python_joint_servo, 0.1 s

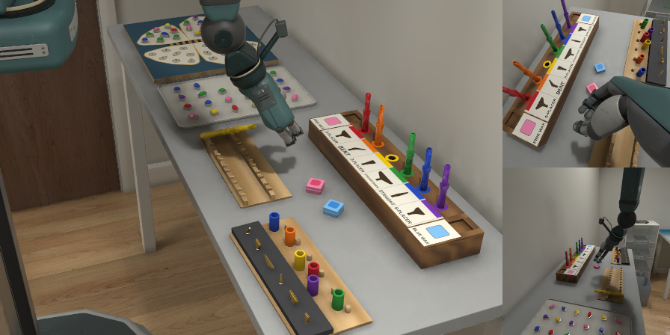R joints 10 49 127 -24 90, 522 -51 99, 48 52 -70, 13 -84 -53, 15, tips 15 32 124, 21 62 125, 5 62 125. Torso joints 776. Base. Camera 211 -1149 747, 17 82 -55, 98 -21 -1
arm.servo_j([0.182, 0.863, 2.217, -0.424, 1.576])
arm.gripper.move(0.015)
arm.move_thumb(0.015, 0.032, 0.124)
arm.move_index(0.021, 0.062, 0.125)
arm.move_middle(0.005, 0.062, 0.125)
torso.move(0.776)
base.move(0.000, 0.000, 0.000)

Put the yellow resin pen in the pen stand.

arm.servo_j([0.059, 0.849, 2.152, -0.113, 1.563])
arm.move_thumb(0.015, 0.031, 0.124)
